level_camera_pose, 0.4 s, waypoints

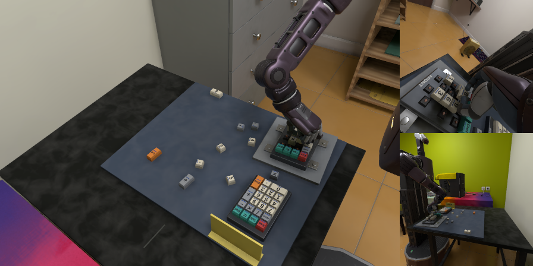R 223 593 525, 0 100 -1, 85 0 -52, 7, tips 14 24 90, 15 50 92, 6 37 58, -8 35 51, -18 34 47. Base. Camera 665, -5 72 69, 100 6 0
R556648381500600499585500448007t500500500i500500500m500500500r500500500l500500500 B500500500

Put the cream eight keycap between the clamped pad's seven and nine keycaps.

R556649382500600499584500446005t500501499i500497499
